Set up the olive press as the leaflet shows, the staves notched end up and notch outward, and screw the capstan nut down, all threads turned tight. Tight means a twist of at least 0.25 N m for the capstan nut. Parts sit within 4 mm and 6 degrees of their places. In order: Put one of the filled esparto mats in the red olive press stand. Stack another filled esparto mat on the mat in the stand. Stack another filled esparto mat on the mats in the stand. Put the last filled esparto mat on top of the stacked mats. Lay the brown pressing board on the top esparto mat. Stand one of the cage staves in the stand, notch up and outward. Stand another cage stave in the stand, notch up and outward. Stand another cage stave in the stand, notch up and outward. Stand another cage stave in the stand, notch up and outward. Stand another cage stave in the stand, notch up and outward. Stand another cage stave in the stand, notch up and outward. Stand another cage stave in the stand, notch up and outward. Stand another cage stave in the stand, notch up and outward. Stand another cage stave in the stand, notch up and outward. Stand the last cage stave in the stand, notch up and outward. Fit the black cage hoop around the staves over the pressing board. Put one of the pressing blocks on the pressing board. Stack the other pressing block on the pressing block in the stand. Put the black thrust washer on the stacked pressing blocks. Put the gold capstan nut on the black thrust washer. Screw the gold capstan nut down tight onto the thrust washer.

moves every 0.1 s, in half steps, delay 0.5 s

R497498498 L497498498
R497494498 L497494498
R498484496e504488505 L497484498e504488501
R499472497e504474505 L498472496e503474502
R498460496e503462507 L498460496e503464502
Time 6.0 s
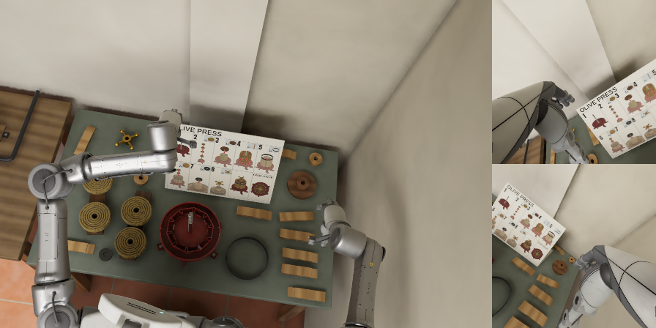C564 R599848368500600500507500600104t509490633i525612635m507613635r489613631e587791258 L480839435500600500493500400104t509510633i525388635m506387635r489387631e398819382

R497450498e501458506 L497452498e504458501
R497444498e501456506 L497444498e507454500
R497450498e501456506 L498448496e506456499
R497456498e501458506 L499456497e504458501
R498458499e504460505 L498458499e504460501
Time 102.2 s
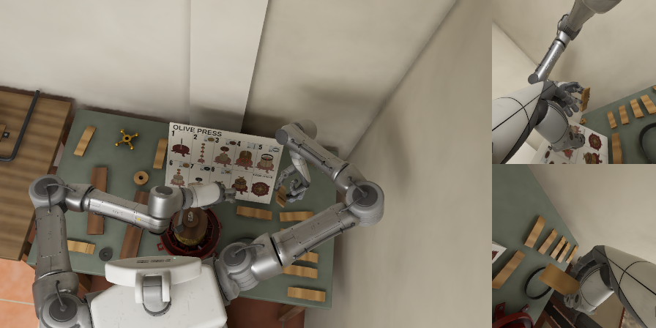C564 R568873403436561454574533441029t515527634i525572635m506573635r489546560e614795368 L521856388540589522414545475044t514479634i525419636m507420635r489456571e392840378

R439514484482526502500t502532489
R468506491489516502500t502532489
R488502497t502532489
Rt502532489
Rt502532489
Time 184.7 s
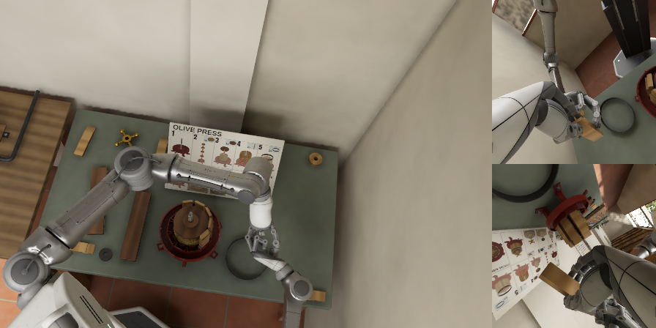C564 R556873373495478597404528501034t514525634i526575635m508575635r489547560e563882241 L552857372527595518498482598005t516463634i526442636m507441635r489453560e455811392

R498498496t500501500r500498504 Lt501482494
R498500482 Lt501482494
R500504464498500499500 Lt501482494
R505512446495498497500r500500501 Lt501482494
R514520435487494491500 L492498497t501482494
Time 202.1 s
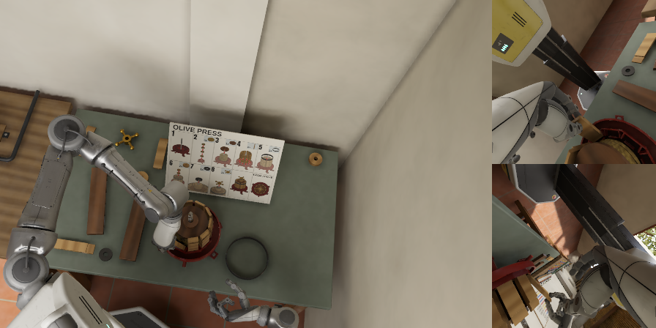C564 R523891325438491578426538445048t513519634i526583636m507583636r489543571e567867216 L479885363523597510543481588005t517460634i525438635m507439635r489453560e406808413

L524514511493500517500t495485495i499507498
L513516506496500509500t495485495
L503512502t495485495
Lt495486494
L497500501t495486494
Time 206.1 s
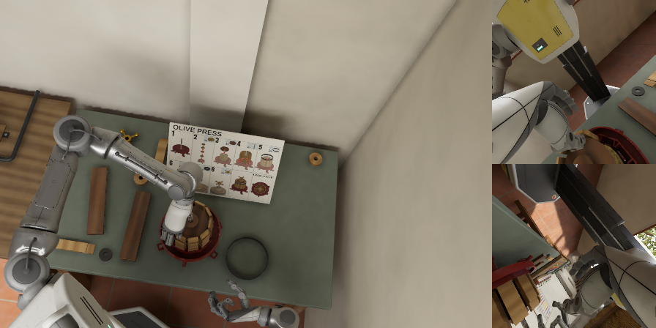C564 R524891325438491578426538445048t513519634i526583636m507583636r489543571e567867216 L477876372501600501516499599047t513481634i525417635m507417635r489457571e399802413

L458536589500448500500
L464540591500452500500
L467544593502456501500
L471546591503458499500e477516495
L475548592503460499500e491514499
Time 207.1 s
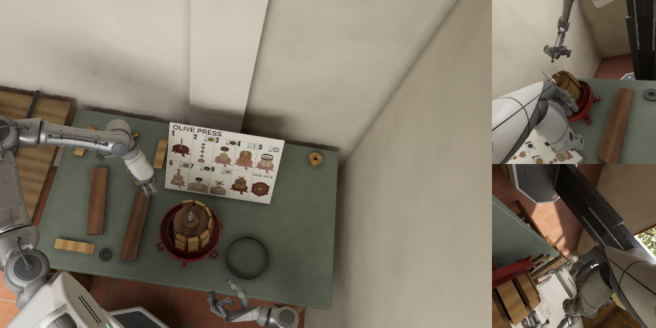C564 R523891325438491578426538445048t513519634i526583636m507583636r489543571e567867216 L451891416500600499423501564047t513481634i525417635m507417635r489457571e359805407

L489552589503468499500e532540514
L495552588503470499500e542540513
L502554583503472499500
L517550564503480499500
L537542539
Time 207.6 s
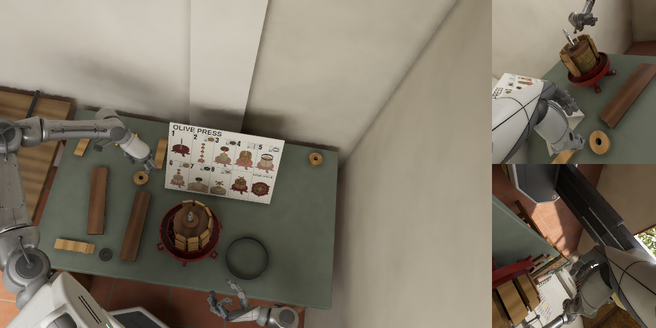C564 R523891325438491578426538445048t513519634i526583636m507583636r489543571e567867216 L446905442500600499406500535047t513481634i525417635m507417635r489457571e361815409

L539528517503498499500
L525512502
hold
hold
hold
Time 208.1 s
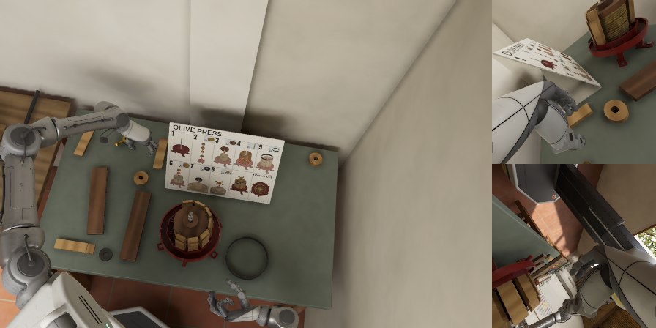C564 R523891325438491578426538445048t513519634i526583636m507583636r489543571e567867216 L446919463500600499401500512047t513481634i525417635m507417635r489457571e373827412

hold
hold
L502498497
hold
hold
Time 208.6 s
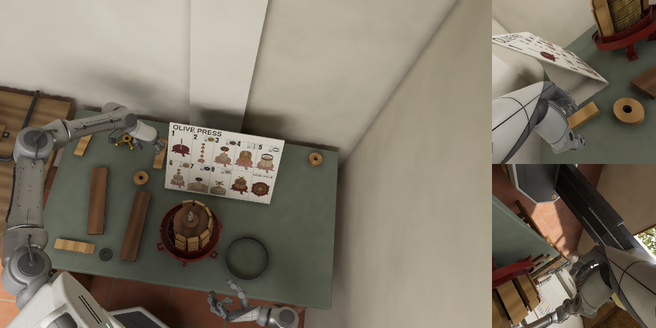C564 R523891325438491578426539445048t513519634i526583636m507583636r489543571e567867216 L451922464500600500401500512047t513481634i525417635m507417635r489457571e376829412

hold
L511504502
L523512505
L538522508
L547530512
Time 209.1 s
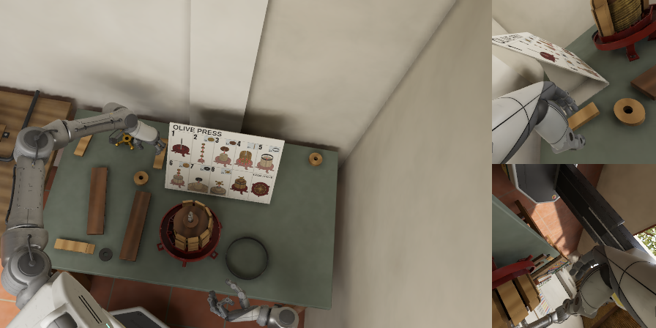C564 R523891325438491578426538445048t513519634i526583636m507583636r489543571e567867216 L451922464500600500401500512047t513481634i525417635m507417635r489457571e376829412

L539542509e570542496
L521548504
L506538502
L498522499
L499506497
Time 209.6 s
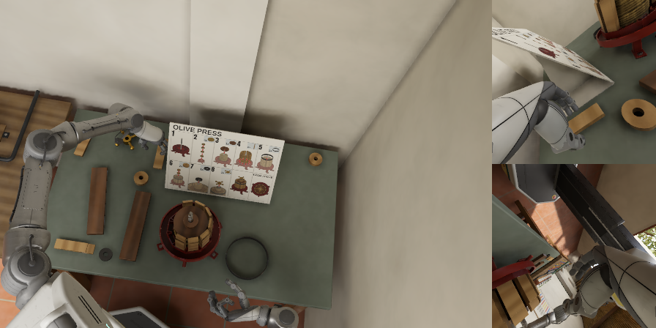C564 R523891325438491578426538445048t513519634i526583636m507583636r489543571e567867216 L459926466500600499401501512047t513481634i525417635m507417635r489457571e386835413

hold
hold
hold
hold
L497498498
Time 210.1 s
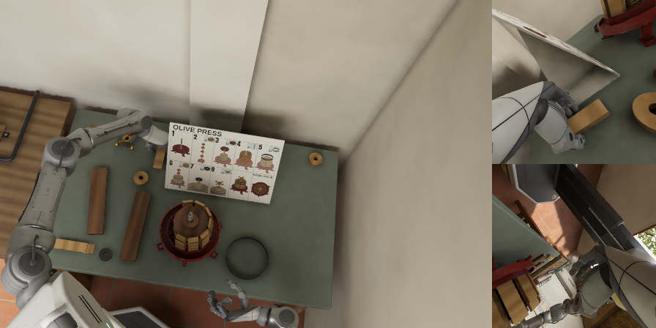C564 R523891325438491578426539445048t513519634i526583636m507583636r489543571e567866216 L462935467501600500401501512047t513481634i525417635m507417635r489457571e393842411

L496498499
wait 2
L498496496
hold
R496498499497500501500t500501501i500498500m500498500 Lt501497500i500501500m500502500
R485488512487502501500t500502500 Lt501493500i500505500m500506500
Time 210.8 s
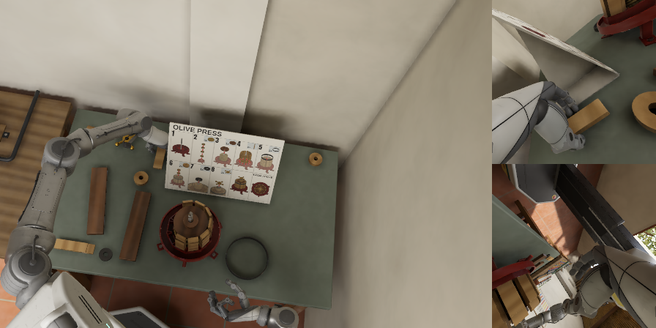C564 R523891325438491578426538445048t513519634i526583636m507583636r489543571e567866216 L461935467500600500401500512047t513481634i525417635m507417635r489457571e393842411

R472476527476506501500t500508499i500496499m500496499r500500499 Lt502490500i500508500m500509500
R456460545461510501500t500501500i500499500m500499500r500500501 Lt502489500i500511500m500510500
R441448560447512503500 L498496499t501495500i500511500m500505500
R436442568440514503500r500500501 L497478498t500500499i500500499m500501500
R435442570440514503500t500499500 L492456497t501487496i499504498m500506497r500500499
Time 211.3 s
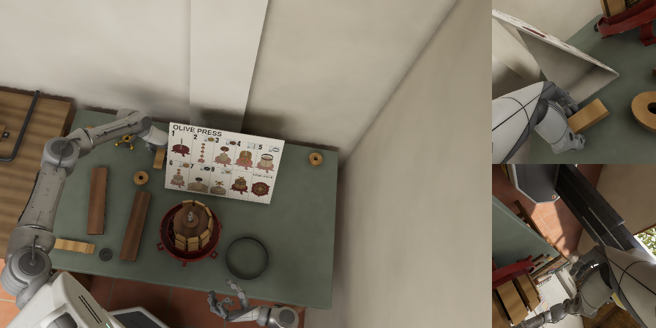C564 R523891325438492578425537445047t513519634i526582636m507582636r489543571e567866217 L461935467500600500401500512045t514480634i525418635m507418635r489457571e392842412

R435440570440514503500 L470438495t503473492i498508497m499511495r500500497
R435440570440512503500 L447428489t504467488i498514496m499515493e436438506
R434440571440512503500 L434430476502504497500t503469489i498515496m499515494r500500497
R434442574440514503500 L441434463506512492500t503469489i499516496m500516494r500500497
R436442575440514503500 L462440439514526483500t503470489r500500497
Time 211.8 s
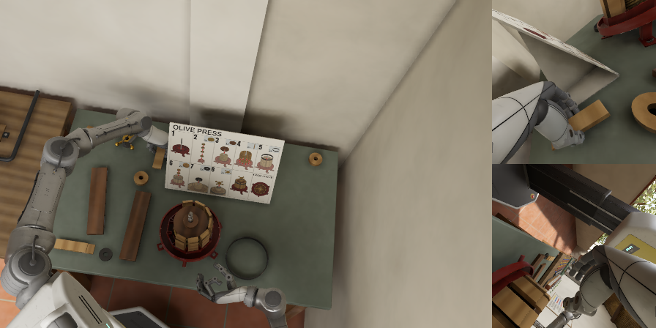C564 R510881340446526580419510442044t514521634i526580635m507581635r489543572e577857236 L461932467500600500401500512032t514475634i526426635m507426636r489457571e390838412

R436442575441514502500 L486446416524540475500t503470489r500500497
R437444573441514502500 L499450401527546470500t503469489r500499497e419486473
R436444575440514503500 L502450398528546468500t503469489r500499497e428490471
R438444576440514503500 L504450400528546468500t503469489r500499497
R439450575443514503500 L503452401528548468500t503469489
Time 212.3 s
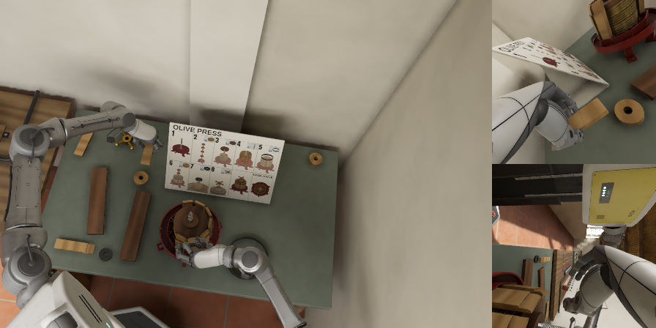C564 R493868359454565560413478456044t514521634i526580635m507581636r489543572e581840273 L448915461505600504402504518029t515471634i526426635m507426635r489457567e366823411

R443470561455512503500 L503452401527548467500t503469489m498516494r500499498
R452492543467510502500 L505452402525548469500t503469489
R474500521483506501500 L506452403528548468500t503469489r500498499e468506479
L507452402528548468500t503469489
L508452405528548468500t503469489
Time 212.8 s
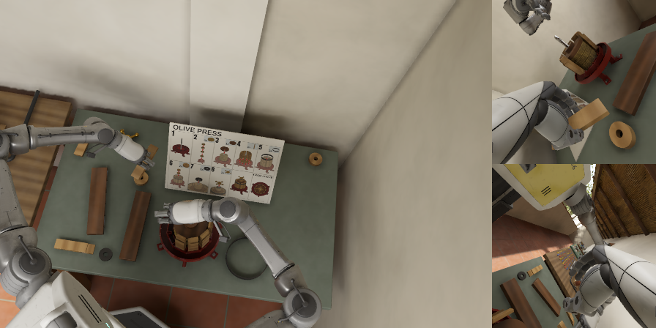C564 R477855378457588522410459485044t514521634i526580635m507581636r489543572e568822308 L449902437536590522421517559029t515471634i526426635m508426635r489455562e345819402

L508454405528550468500t503469489e475532483
L506454408528548468500t503469489e479546481
L505456412525546469500t503469489e482554483
L505464427522538474500t503469489e489550488
L505474446517528482500t503469489e494548491
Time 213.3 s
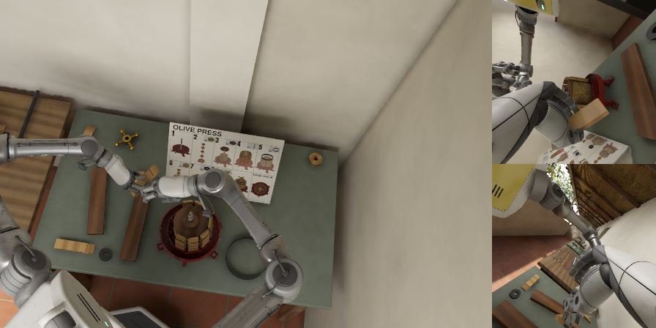C564 R468853386457590505410457499044t514521634i526580635m507581636r489543572e562819316 L452887409572567520463513592029t515471634i526426635m507426635r489453560e334820395

L504484472509516489500t503469489
Lt503469489
Lt503469489
Lt503469489
Lt503469489
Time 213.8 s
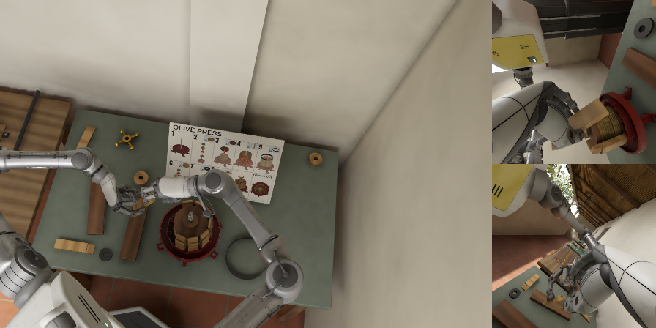C564 R468853386457590505410457499044t514521634i526580635m507581636r489543572e562819316 L454877389589546504498496600029t515471634i526426635m507426635r489453560e329830390

Lt503469489
R502498494 L503498495t503469489
Lt503469489
Lt503469489
Lt503469489
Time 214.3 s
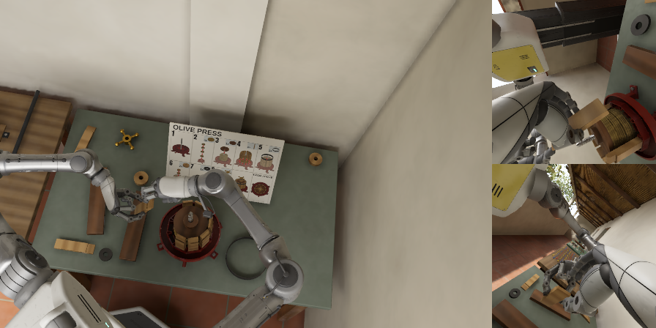C564 R468853386457590506410457499044t514521634i526580635m507581636r489543572e561819316 L454876387590543501502494600029t515471634i526426635m507426635r489453560e329832390

R501498496 Lt503469489
Lt503469489
R498504496t501503500i500496500m500496500 Lt502469489
R492516497t501505500i500495500m500495500 Lt502469489
R488526497500498500500i500495500m500495500 Lt502469489
R487530498t501504500i500495500m500494500 Lt502469489
R487530498t501504500i500495500m500495500 Lt502469489
R485528497i500495500m500494500 Lt502469489
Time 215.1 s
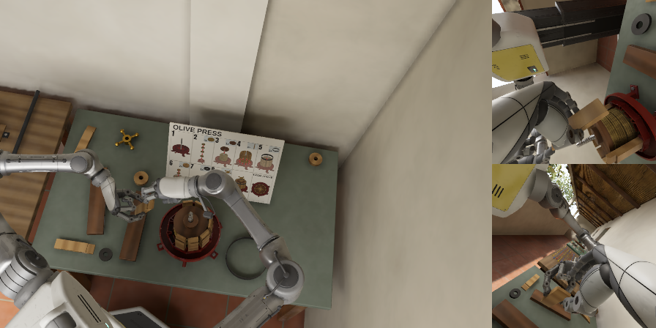C564 R468853385457590506410457499043t514521634i526580636m507580636r489543572e562820316 L454876387590543501502494600029t515471634i526426635m507426635r489453560e330832390

R491518496t501504500i500495500m500494500 Lt502469489
Rt501504500i500495500m500494500 Lt502469489
R499500497t501504500i500494500m500494500 Lt502469489
Rt501504500i500494500m500494500 Lt502469489
Rt501504500i500494500m500494500 Lt502469489
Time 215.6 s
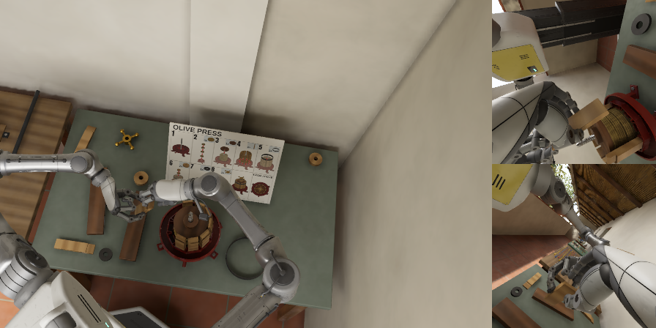C564 R465861386457590505410457498027t515528634i526571636m507571636r489543572e560824318 L454876387590543501502494600029t515471634i526426635m507426635r489453560e330832391

Rt501504501i500494500m500494500 Lt502469489
Rt501504500i500494499m500494499 Lt502469489
Rt501505500i500494499m500500499 Lt502469489i497516495
Ri499498499m499497498r500500499 Lt502469489
Rt501511496i498496498m499494497r500500497 Lt502469489
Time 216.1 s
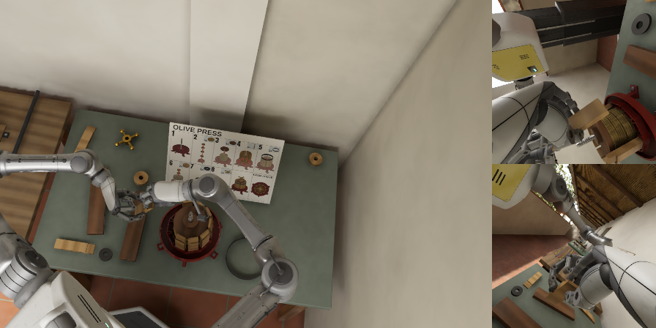C564 R464863386457590505410457498013t516534634i526563636m507562636r489543572e559825318 L454876387590543501502494600029t515471634i526426635m507426635r489453560e330832391

Rt502517494i498493497m499491496 Lt502469489
Rt502518494i498491497m499491496r500500497 Lt502469489
Rt501517494r500500497 Lt502469489
Rt501517494r500500497 Lt502469489
Rt501517494r500500497 Lt502469489m500515494
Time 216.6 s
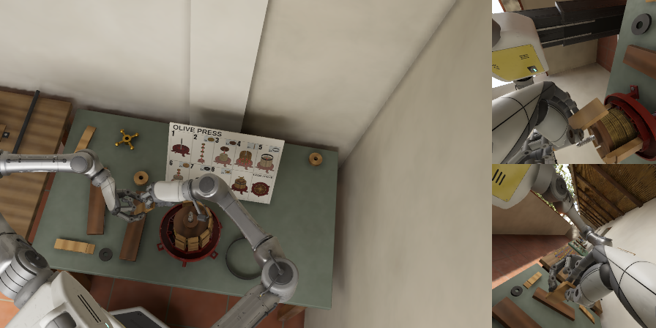C564 R464862386457590505410457498007t516536635i526559635m507559635r489543571e559825318 L455876387590543501502494600029t515471634i525426635m506426635r489453560e330832391

Rt501517494r500500497 Lt500484496i499508498m500508498
Rt501517494r500501497 Lt500501500i500501500m500501500
Rt501517494r500501497 Li500499500m499500500
Rt501517494r500501497 Lm500499500
Rt501517494r500501498 Lt500499500i500499500
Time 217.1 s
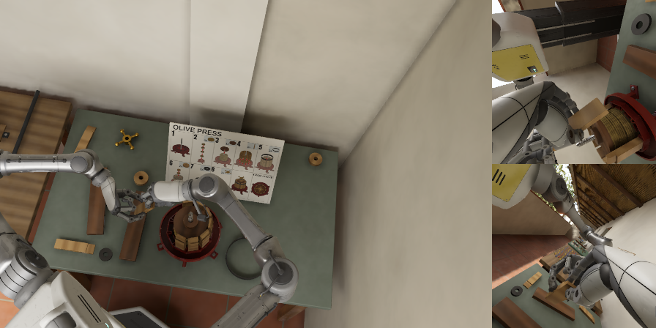C564 R464862386457590505410457498005t516537634i525559636m506559635r489543566e559825318 L455876387590543501502494600029t515471634i525426635m506426635r489453560e330832391

Rt500517494 Lt500500499i500499500m500499500
Rt500517494r500502499 Lt499504499i500495500m500495499
Rt500517494 Lt499509499i500491500m500492499r500502505
Rt500516494 Lt499508500i500493500m500494500
Rt500516494 Lt499504501i501497500r500501506
